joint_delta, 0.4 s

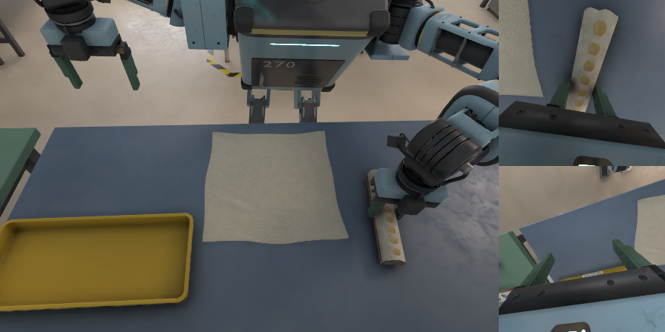R joints 37 112 21 114 120 -101 31, 372 -426 192, 0 0 -100, 0 100 0, 110. L joints 133 32 -96 90 98 -89 53, 564 161 27, 0 0 -100, 8 100 0, 42. Torso joints 306. Base. Camera 840 -121 557, -59 -1 -81, -3 100 1

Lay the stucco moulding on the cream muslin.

R501500500500500499500500 L530463529484529459426489 B500500500
